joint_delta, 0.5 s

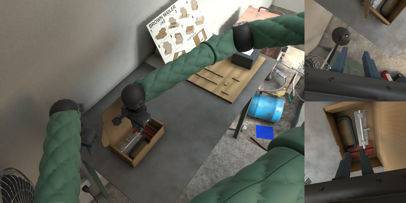R joints 59 -8 -86 78 55 -90 -16, 625 373 139, 5 0 -100, 98 17 5, 21. L joints 82 81 -101 107 83 -73 -31, 632 593 230, -3 0 -100, -86 -52 3, 35. Torso joints 900. Camera 125 673 1041, 49 -38 -79, -67 -74 -6

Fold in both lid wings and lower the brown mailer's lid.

R537594557595563438475514 L522446480512495502669500 T497
